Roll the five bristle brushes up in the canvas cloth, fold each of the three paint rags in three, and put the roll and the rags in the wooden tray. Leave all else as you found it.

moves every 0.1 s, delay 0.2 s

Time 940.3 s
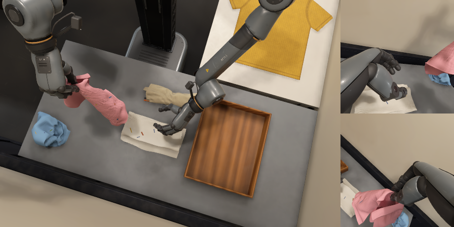C578 R436665303509600499497500400000t517535625i524551625m506550626r487548621e373605397 L492734295420557516520500598045t517484623i526423624m506423624r485422621e573647364

hold
hold
hold
hold
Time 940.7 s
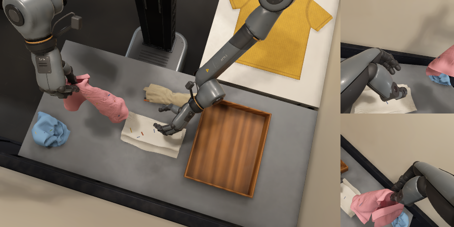C578 R436665303509600499497500400000t517535625i524551625m506550626r487548621e373605397 L492734295420557516520500598045t517484623i526423624m506423624r485422621e573647364

hold
hold
hold
hold
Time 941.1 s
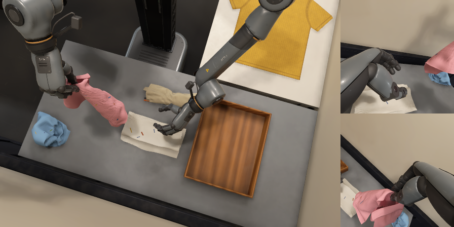C578 R436665303509600499497500400000t517535625i524551625m506550626r487548621e373605397 L492734295420557516520500598045t517484623i526423624m506423624r485422621e573647364

hold
hold
hold
hold
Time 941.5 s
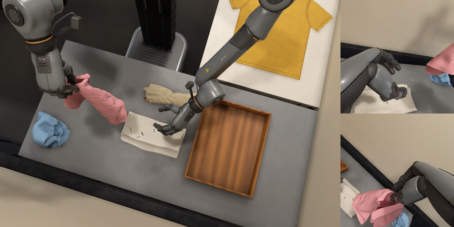C578 R436665303509600499497500400000t517535625i524551625m506550626r487548621e373605397 L492734295420557516520500598045t517484623i526423624m506423624r485422621e573647364

hold
hold
hold
hold
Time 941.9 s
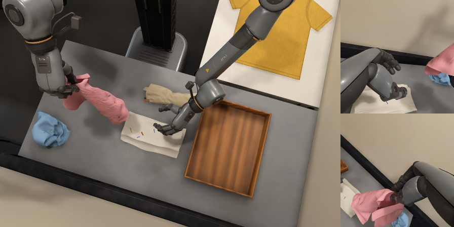C578 R436665303509600499497500400000t517535625i524551625m506550626r487548621e373605397 L492734295420557516520500598045t517484623i526423624m506423624r485422621e573647364

hold
hold
hold
hold
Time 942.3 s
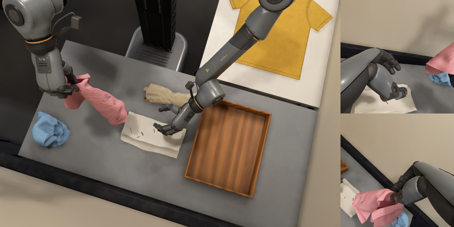C578 R436665303509600499497500400000t517535625i524551625m506550626r487548621e373605397 L492734295420557516520500598045t517484623i526423624m506423624r485422621e573647364

hold
hold
hold
hold
